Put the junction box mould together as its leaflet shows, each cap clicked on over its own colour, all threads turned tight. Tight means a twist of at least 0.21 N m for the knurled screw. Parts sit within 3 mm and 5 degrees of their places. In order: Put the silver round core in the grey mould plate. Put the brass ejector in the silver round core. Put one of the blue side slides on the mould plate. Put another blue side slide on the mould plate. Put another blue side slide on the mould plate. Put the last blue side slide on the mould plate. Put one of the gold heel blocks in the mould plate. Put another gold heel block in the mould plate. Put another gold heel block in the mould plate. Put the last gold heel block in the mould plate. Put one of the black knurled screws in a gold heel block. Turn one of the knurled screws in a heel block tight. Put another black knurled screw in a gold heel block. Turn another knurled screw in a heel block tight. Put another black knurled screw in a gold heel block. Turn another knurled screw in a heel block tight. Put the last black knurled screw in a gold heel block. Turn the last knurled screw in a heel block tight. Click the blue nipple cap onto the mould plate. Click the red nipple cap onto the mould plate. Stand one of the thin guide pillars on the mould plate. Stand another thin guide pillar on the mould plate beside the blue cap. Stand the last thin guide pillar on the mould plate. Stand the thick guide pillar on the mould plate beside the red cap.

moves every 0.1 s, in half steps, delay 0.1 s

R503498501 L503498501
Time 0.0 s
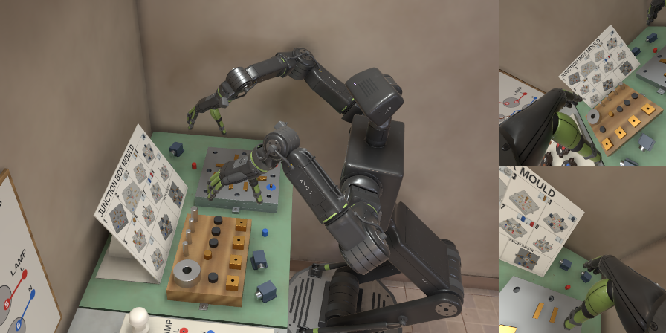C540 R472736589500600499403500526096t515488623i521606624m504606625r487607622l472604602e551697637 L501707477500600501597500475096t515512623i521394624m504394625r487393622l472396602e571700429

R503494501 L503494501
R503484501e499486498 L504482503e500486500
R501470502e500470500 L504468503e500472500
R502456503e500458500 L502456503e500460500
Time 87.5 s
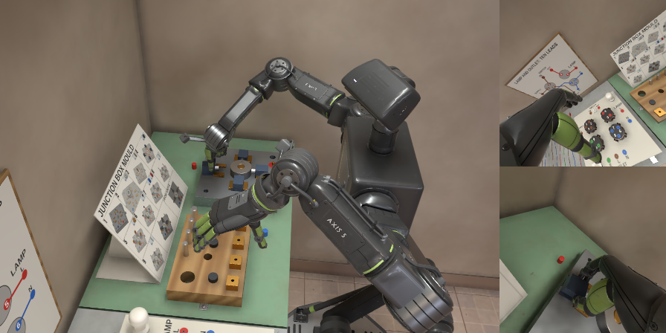C540 R476772587495600498501502600028t515525624i523568625m507568625r490543556l478542551e532691605 L499673408500600501600500491096t515512623i521394624m504394625r487393622l472396602e577666372

R515502503500516500500
R517502502499514498500
R514502501499510498500t500528490
R510502501500506500500
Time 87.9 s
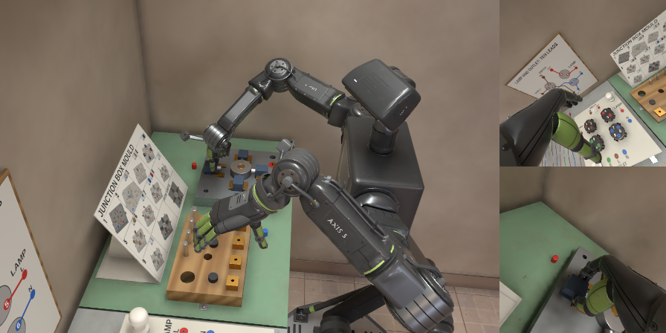C540 R478772587495600498510502599028t515525624i523568625m507568625r490543556l478542551e532692605 L500673408500600501600500491096t515512623i521394624m504394625r487393622l472396602e577666372

hold
hold
R516500500
R527498499
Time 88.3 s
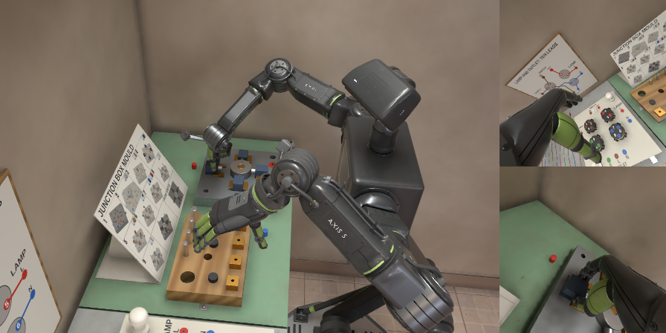C540 R480772587495600498511502599028t514525624i523568625m507568625r490543556l478542551e533691605 L500673408500600501600500491096t515512623i521394624m504394625r487393622l472396602e577666372

R531498498
R530498499
R523498501
R516498500
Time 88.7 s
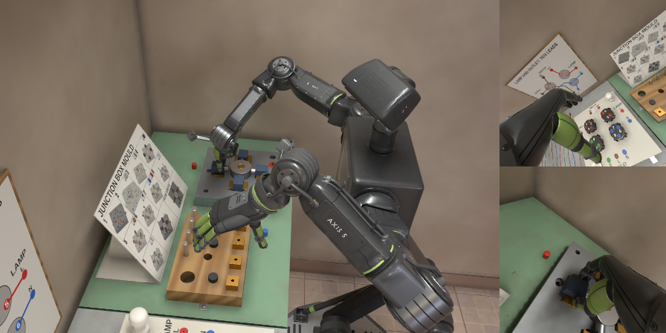C540 R485772586495600498511502599028t514525624i523568625m507568625r490543556l478542551e535691607 L500673408500600501600500491096t515512623i521394624m504394625r487393622l472396602e577666372

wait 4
Rt501515496i499493498m499492497
Rt499500500i500499500m500499500
Rt500498500i500502500m500502500
R503496501t500496500i500504500m500504500
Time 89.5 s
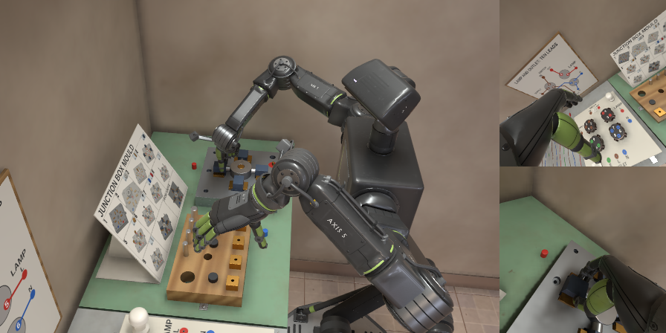C540 R486772586495600498511502599031t514523624i523568625m507569625r490543556l478542551e535691608 L500673408500600501600500491096t515512623i521394624m504394625r487393622l472396602e577666372

R503486501t500492500i500509500m500509500r500499502l500499501
R503474501t501493500r500498506l501497503
R501468502t501496500m500504500r500499504l500499504
R501470502t501500500i500501500r500499503l500499503
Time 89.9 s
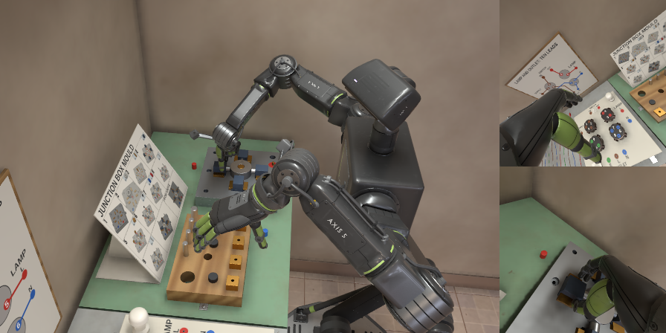C540 R486770586495600498511502599045t514516624i524576625m507577625r490541558l478541552e536690608 L500673408500600501600500491096t515512623i521394624m504394625r487393622l472396602e577666372

R501482502r500499505l500501504
R503492501
R503498501r500500504
Rl500500501
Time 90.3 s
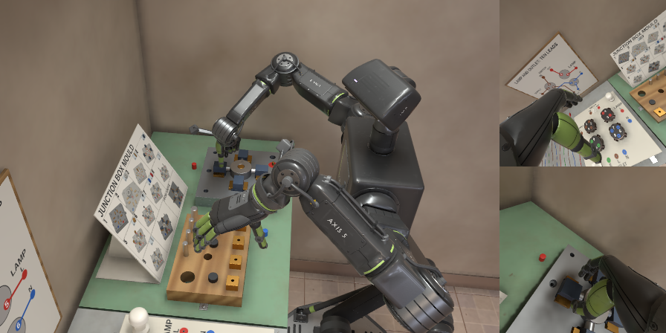C540 R486766586495600498511502599046t515516624i524577625m507577625r490540565l478541557e537688609 L500673408500600501600500491096t515512623i521394624m504394625r487393622l472396602e577666372

Rl500499501
hold
R504492495500496500500t500499500i500501500m500501500
R506478483500488500500l501499501
R512472461500474500500
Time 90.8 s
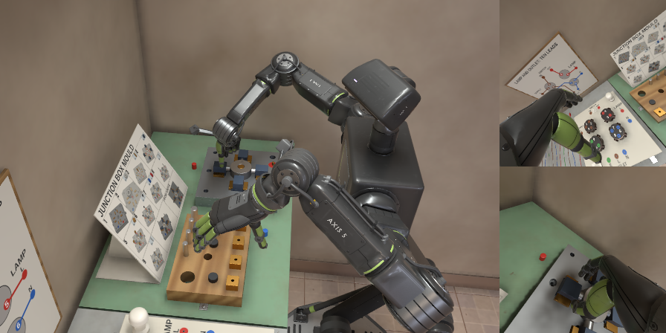C540 R486765585495600498509502600047t515516624i524578625m507578625r490540566l478540559e537688609 L500673408500600501600500491096t515512623i521394624m504394625r487393622l472396602e577666372

R519482436502456499500
R524492416501442497500
R527496402501434497500e480480472
R528496395502428499500
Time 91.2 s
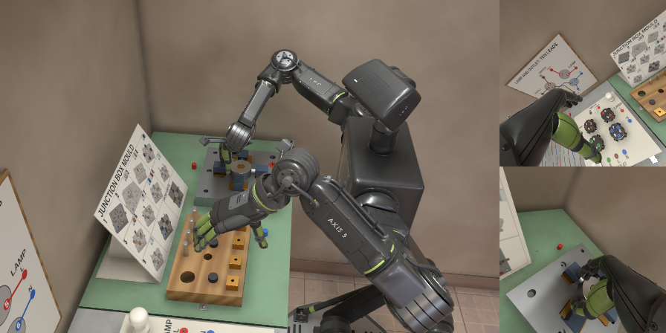C540 R491761567497600497468502595048t515515624i524578625m507578625r490540566l479539559e534684605 L500673408500600501600500491096t515512623i521394624m504394625r487393622l472396602e577666372

R530498394502428499500
R530498394502428499500
R530502394502428499500
R531504396502428499500
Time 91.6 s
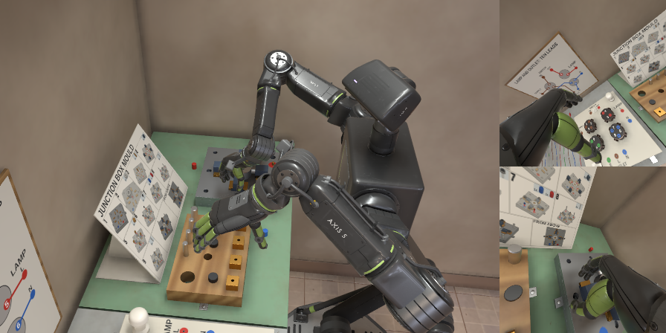C540 R497761544499600499423500564048t515515624i524578625m507578625r490540566l479539559e528681596 L500673408500600501600500491096t515512623i521394624m504394625r487393622l472396602e577666372

R530504398502430499500
R527504409500438500500
R522502425500448500500e481494462
R517506445500460500500e485496469
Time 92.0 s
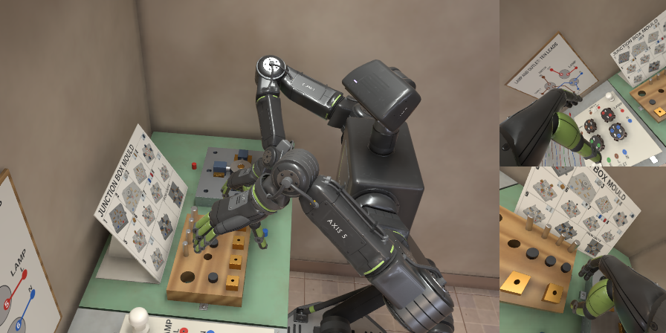C540 R502762523500600500403500523048t515515624i524578625m507578625r490540566l479539559e522681587 L500673408500600501600500491096t515512623i521394624m504394625r487393622l472396602e577666372

R512512464500474500500
R508518482500486500500
R502518492498494501500
R502514499
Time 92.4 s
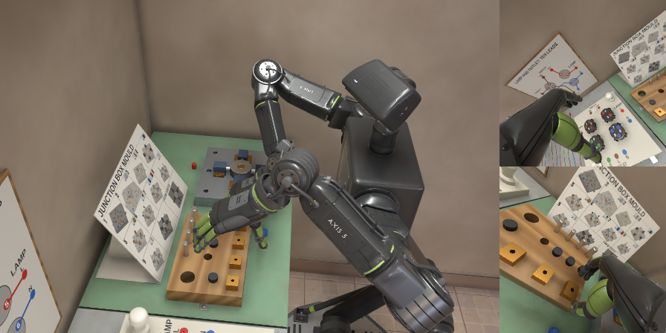C540 R503766518499600500400499509048t515515624i524578625m507578625r490540566l479539559e520683583 L500673408500600501600500491096t515512623i521394624m504394625r487393622l472396602e577666372

R503510501
R501504502500500500500
R501500502
hold
